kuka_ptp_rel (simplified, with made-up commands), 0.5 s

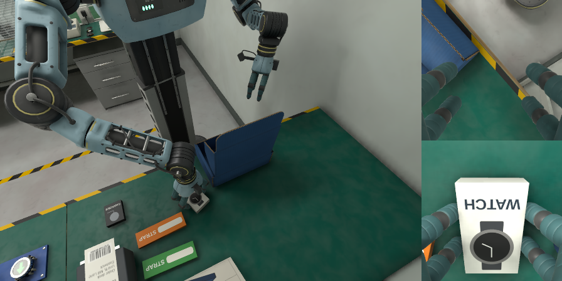R joints 56 33 -95 78 64 -62 -50, 452 -168 19, 0 0 -100, -22 98 0, 53, tips 19 -34 131, 19 35 131, -19 34 131, -19 -35 131. L joints -22 36 -2 138 42 -94 -24, 309 215 167, 11 -24 -96, -57 78 -26, 61, tips 19 39 131, 19 -39 131, -19 -39 131, -19 39 131. Torso joints 844. Base. Camera 724 -239 659, -53 31 -79, 56 83 -5

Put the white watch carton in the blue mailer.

R: PTP_REL {A1 2.58, A2 3.67, A3 1.42, A4 7.47, A5 0.57, A6 -4.44, A7 4.18}
R: GRIP(36.5)
R: SET_thumb({thumb_x 0.0, thumb_y -2.3, thumb_z 0.3})
R: SET_index({index_x 0.0, index_y 2.4, index_z 0.6})
R: SET_middle({middle_x 0.0, middle_y 1.9, middle_z 0.7})
R: SET_ring({ring_x 0.0, ring_y -2.6, ring_z 0.4})
L: PTP_REL {A1 -0.06, A2 0.00, A3 0.02, A4 0.04, A5 -0.02, A6 0.02, A7 0.00}
